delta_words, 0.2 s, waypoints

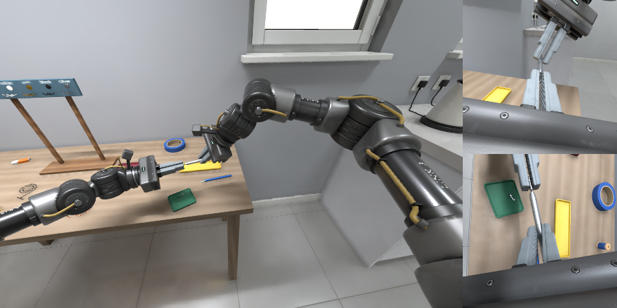R -99 353 463, -57 78 25, -34 -50 79, 9. L -173 363 437, 92 -1 39, 38 20 -90, 5. Camera 517, 0 58 81, 100 0 0

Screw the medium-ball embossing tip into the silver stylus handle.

R right 0 close 9 L right 1 tipaway 28 tipleft 12 close 5
